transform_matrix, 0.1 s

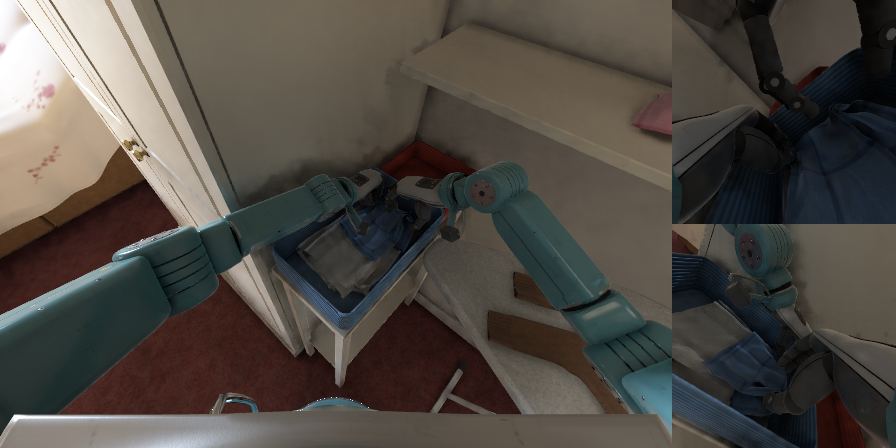R 509 -145 910, 8 9 -99, 74 67 12, 46, tips 15 16 124, 21 77 125, 4 78 125. L 598 -92 857, 25 -25 -94, -76 55 -35, 0, tips 19 -45 123, 20 -58 124, 5 -47 124. Base. Head 0 54. Camera 118 0 1427, 58 0 -81, 0 -100 0
right matrix: -0.673 0.736 0.079 0.509 0.740 0.667 0.088 -0.145 0.012 0.118 -0.993 0.910; gripper: 0.046; thumb: 0.015 0.016 0.124; index: 0.021 0.077 0.125; middle: 0.004 0.078 0.125
left matrix: -0.605 -0.756 0.250 0.598 -0.795 0.554 -0.247 -0.092 0.049 -0.348 -0.936 0.857; gripper: 0.000; thumb: 0.019 -0.045 0.123; index: 0.020 -0.058 0.124; middle: 0.005 -0.047 0.124
base: 0.000 0.000 0.000
head: -0.001 0.950

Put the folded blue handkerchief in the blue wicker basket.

right matrix: -0.704 0.705 0.084 0.510 0.710 0.698 0.092 -0.144 0.006 0.124 -0.992 0.905
left thumb: 0.019 -0.069 0.110; index: 0.020 -0.043 0.118; middle: 0.005 -0.039 0.119
